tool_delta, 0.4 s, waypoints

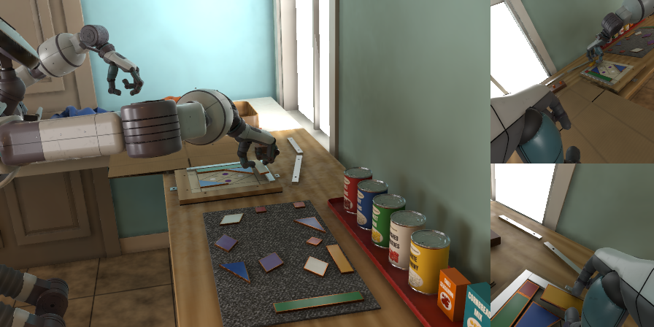R 12 595 1546, 0 98 18, 97 -5 23, 11, tips 24 35 134, 26 78 136, 9 55 79. L -467 420 1894, -3 98 -17, -99 0 17, 19, tips 25 -31 133, 25 -86 135, 9 -54 93. Camera 641, -2 35 94, 100 6 0

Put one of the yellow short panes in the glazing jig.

R511500514498499507489t501512495i502489495m500500500 L501500500500500500499m499500499
